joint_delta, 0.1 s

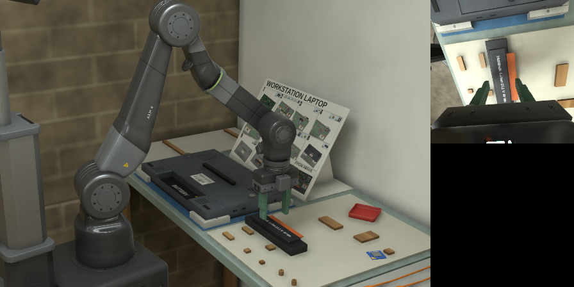R joints 17 32 97 0 50 83, 456 -189 73, 0 0 -100, 99 -17 0, 57. Torso joints 480. Base. Camera -621 -1328 827, 58 74 -34, 79 -61 1

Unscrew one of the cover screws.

R447479494500527678469 B500500500
